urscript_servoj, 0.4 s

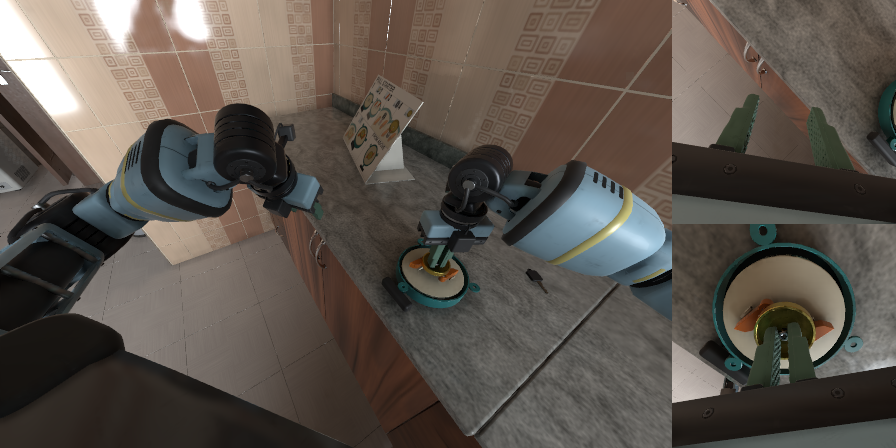R joints 107 23 -77 88 -98 100 45, 535 -93 66, -1 0 -100, 32 -95 0, 10. L joints 98 45 -56 124 -118 99 59, 513 191 153, 51 -8 -86, -13 -99 1, 49. Torso joints 416. Base. Head 17 43. Camera 188 25 447, 70 22 -68, 30 -95 0
servoj([1.8732, 0.3941, -1.3446, 1.5357, -1.7055, 1.7377, 0.7937]) # right
rq_move(233) # right
servoj([1.7063, 0.7881, -0.9836, 2.1624, -2.0600, 1.7331, 1.0327]) # left
rq_move(142) # left
set_torso([0.416])
set_base([0.000, 0.000, 0.0000])
set_head([0.3016, 0.7490])

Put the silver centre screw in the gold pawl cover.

servoj([1.8699, 0.3902, -1.3387, 1.5363, -1.7134, 1.7484, 0.9966]) # right
rq_move(255) # right
set_base([0.000, 0.000, -0.0002])
set_head([0.3042, 0.7505])
